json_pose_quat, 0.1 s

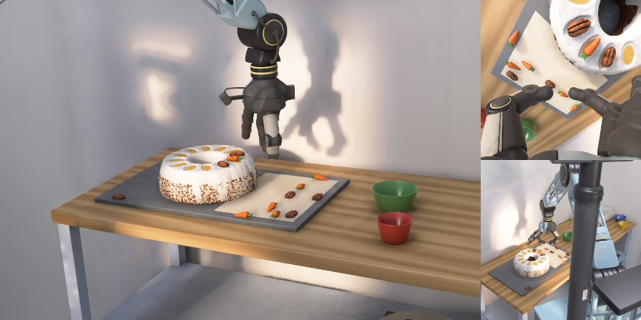R 824 -144 110, 0 0 -100, 52 86 0, 26, tips 0 -25 158, 30 124 157, 0 23 160, -30 125 157. Base. Camera -303 -1434 669, 60 74 -32, 76 -64 -6
{"arm": {"position": [0.824, -0.144, 0.110], "rotation": [0.001, 0.267, 0.964, 0.001], "gripper": 0.026, "thumb": [0.000, -0.025, 0.158], "index": [0.030, 0.124, 0.157], "middle": [0.000, 0.023, 0.160], "ring": [-0.030, 0.125, 0.157]}, "base": [0.000, 0.000, 0.000]}

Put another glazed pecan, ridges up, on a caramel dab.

{"arm": {"position": [0.833, -0.164, 0.107], "rotation": [0.000, 0.187, 0.982, 0.003], "index": [0.030, 0.124, 0.158]}}
